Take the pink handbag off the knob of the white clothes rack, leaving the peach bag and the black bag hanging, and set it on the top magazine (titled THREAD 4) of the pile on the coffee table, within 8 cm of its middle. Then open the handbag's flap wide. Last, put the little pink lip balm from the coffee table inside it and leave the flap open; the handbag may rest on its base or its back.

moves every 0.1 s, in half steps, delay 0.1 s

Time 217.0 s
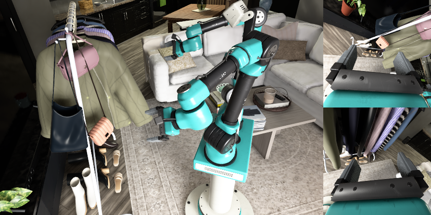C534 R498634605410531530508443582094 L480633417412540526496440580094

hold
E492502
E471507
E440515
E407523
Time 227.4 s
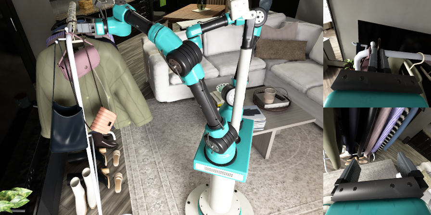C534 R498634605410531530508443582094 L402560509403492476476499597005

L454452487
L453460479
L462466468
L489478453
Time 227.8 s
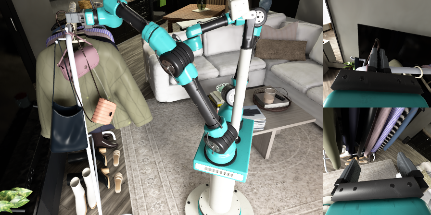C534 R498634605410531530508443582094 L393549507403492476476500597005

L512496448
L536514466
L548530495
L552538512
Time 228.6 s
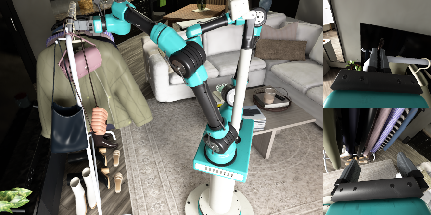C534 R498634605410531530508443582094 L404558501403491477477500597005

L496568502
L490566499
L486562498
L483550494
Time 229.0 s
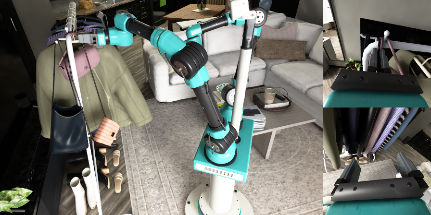C534 R498634605410531530508443582094 L404573502403491477476500597005

L481536494
L490520497
L498508500
hold
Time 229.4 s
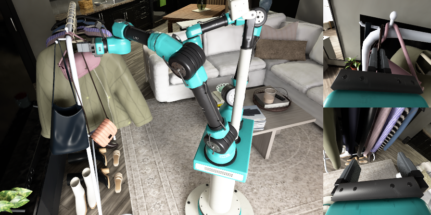C534 R498634605410531530508443582094 L400581501403491476476500597005

hold
L500498500
L500500500500500500519
hold
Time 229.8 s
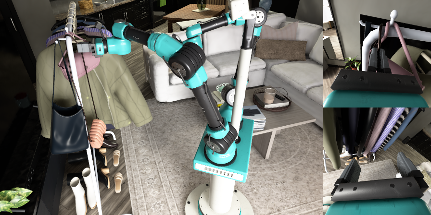C534 R498634605410531530508443582094 L400581500403492476476500597005

hold
hold
hold
hold
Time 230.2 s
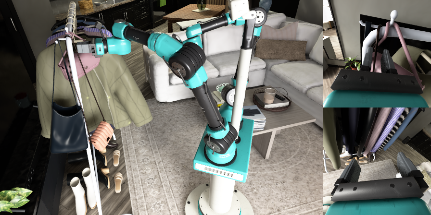C534 R498634605410531530508443582094 L400581500403491476476500597024

hold
hold
hold
L523502505500500500503
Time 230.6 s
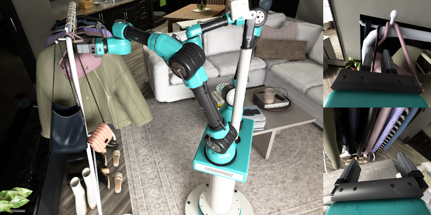C534 R498634605410531530508443582094 L400581500403491476476500597024

L546502513502500502500
L547496523512500503500
L530492533523502505500
L514488537529504507500
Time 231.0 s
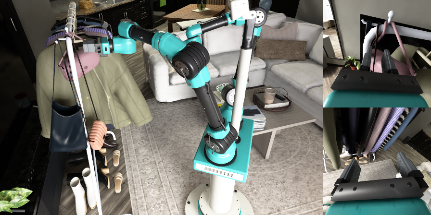C534 R498634605410531530508443582094 L407581503403491476476496597027

L500486536531502509500
L494484535531502509500
L494484533531502509500
L497486528529502507500
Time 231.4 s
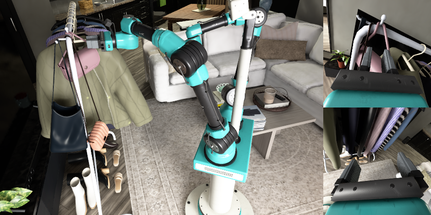C534 R498634605410531530508443582094 L409578511403491476479473594027

L497490527523502505500
L496492519517502504500
L497494512512502503500
L501496506
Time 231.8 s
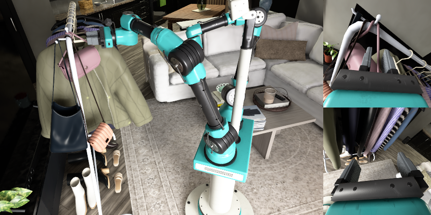C534 R498634605410531530508443582094 L408576517403492476482456588027

hold
hold
hold
hold
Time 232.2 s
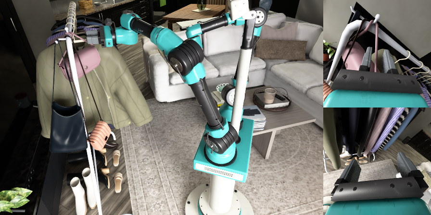C534 R498634605410531530508443582094 L408575517403492476483453587027

hold
hold
L477498495
L456498489
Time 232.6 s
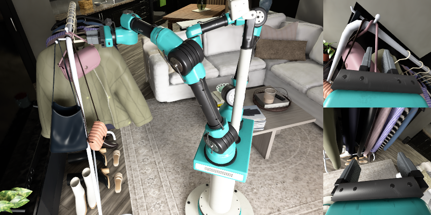C534 R498634605410531530508443582094 L408575517403492476483453587027

L452498487
L460496488
L465498490
L469498493
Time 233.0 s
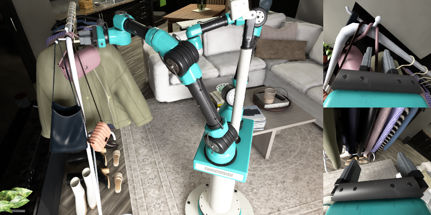C534 R499634605410531530508443582094 L399574515403492476483453587027

L481498496
hold
hold
hold
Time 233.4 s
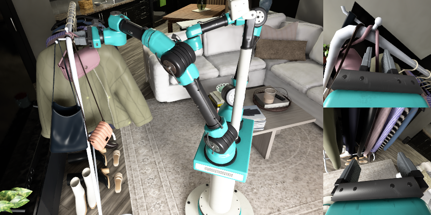C534 R499634605410531530508443582094 L394574514403492476483453587027

L500500500500500500473
hold
hold
hold
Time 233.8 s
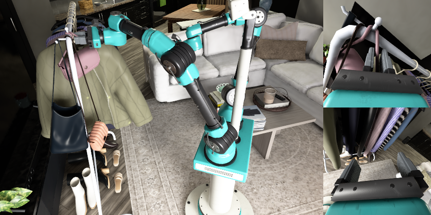C534 R498634605410531530508443582094 L394574514403492476483453587013

hold
hold
hold
hold
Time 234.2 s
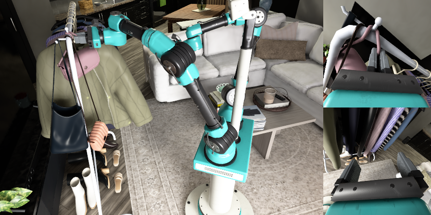C534 R498634605410531530508443582094 L394574514403492476483453587006

hold
L505478506
L507456511502500502500
L505444509506500503500
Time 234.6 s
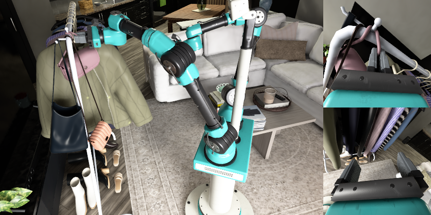C534 R498634605410531530508443582094 L395573514403492476483453587006

L496444504510502503500
L492442497517502504500
L485444490521502506500
L478454480523504507500
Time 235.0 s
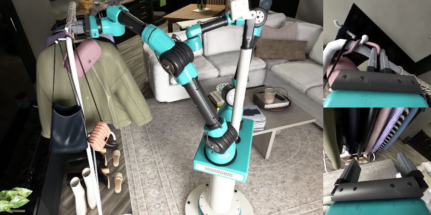C534 R498634605410531530508443582094 L394561515403492476484446582006

R500500500 L474464469525504509500
L483474456521502508500
L499484452513500505500
L522492465
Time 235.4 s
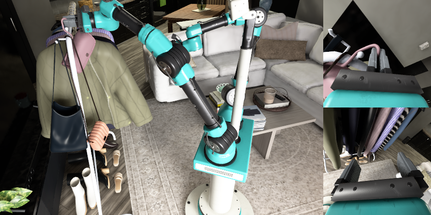C534 R498634605410531530508443582094 L389553509403492477488432572006

L541498487
L549500506
L549502521498500500500
L542504535494500499500
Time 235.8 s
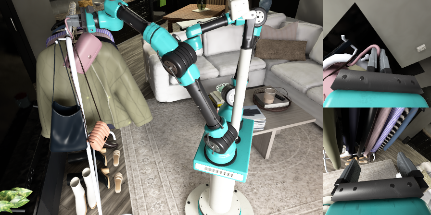C534 R498634605410531530508443582094 L397553505403491476489430570006

L533506545488498497500
L526506549483498496500
L524508552483498496500
L526510549481498496500
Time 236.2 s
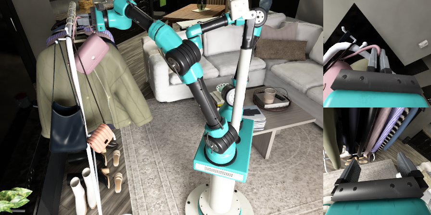C534 R498634605410531530508443582094 L405554514403491477487436576006

L531514545479498494500
L540518536479498494500
L546520529479498494500
L547520523479498494500
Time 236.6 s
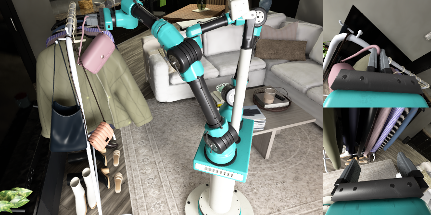C534 R498634605410531530508443582094 L412557523403491476484448584006

L545520523479498494500
L538518520481498496500
L530512515485498496500
L517506508492500497500
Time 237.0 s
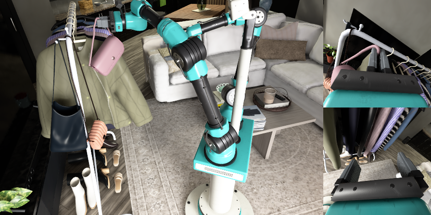C534 R498634605410531530508443582094 L421562528403491476481462591006

hold
hold
hold
hold
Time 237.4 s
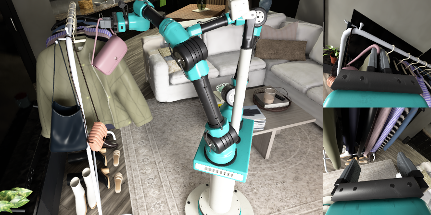C534 R498634605410531530508443582094 L423563529403492476481466592006

hold
hold
hold
hold
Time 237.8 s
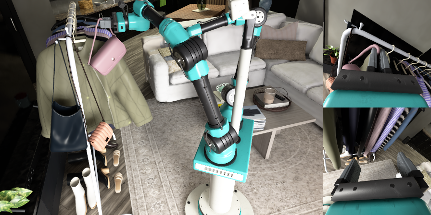C534 R498634605410531530508443582094 L423563529403492477481466592006

hold
hold
hold
hold
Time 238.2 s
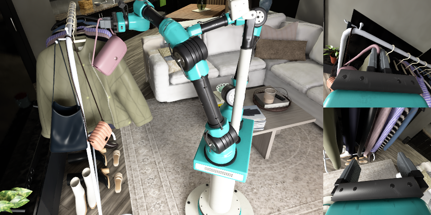C534 R498634605410531530508443582094 L423563529403492477481466592006

hold
hold
hold
hold
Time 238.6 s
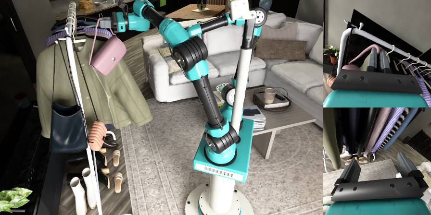C534 R498634605410531530508443582094 L423563529403492477481466592006

hold
hold
hold
hold
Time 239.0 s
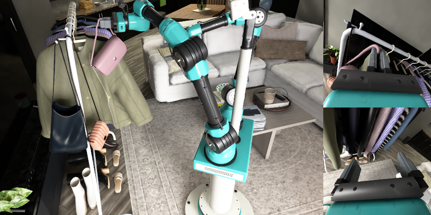C534 R498634605410531530508443582094 L423563529403492477481466592006

hold
hold
hold
hold
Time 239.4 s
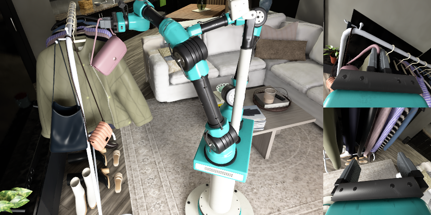C534 R498634605410531530508443582094 L423563529403492477481466592006

hold
hold
hold
hold
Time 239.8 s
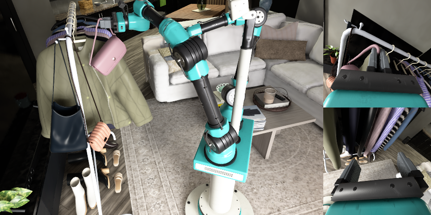C534 R498634605410531530508443582094 L423563529403492477481466592006

hold
hold
hold
R499494492498492504460 L520510500496508498500
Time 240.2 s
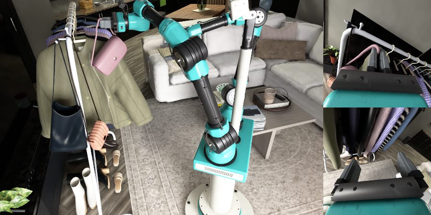C534 R498634605410531530508443582094 L423563529403492477481466592006

R498486482495482509460 L544520501494516497500
R499478472491474511460 L563528501491522495500
R496476466491470511460 L571536504489528493500
R498472464491468511465 L581538503487532493500
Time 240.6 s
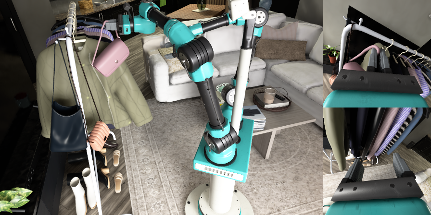C534 R498631602406528518501446584071 L431567530401493487490470595006

R498472462491466513500 L589542504485534492500
R498470462489464511500 L593546504485534490500
R498472462491464511500 L593546502485534490500
R500474462493464509500 L593544504485536492500
